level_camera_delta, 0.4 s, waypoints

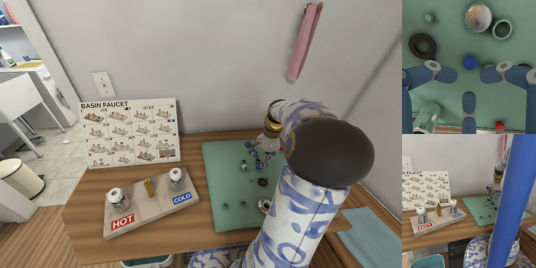R 265 508 450, 1 100 1, 26 -1 97, 30, tips 0 -24 132, 20 11 132, -20 12 133. Base. Camera 571, 0 62 78, 100 0 0

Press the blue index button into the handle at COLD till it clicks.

R498543502500500500501t500500500i500500500m500500500 B500500500
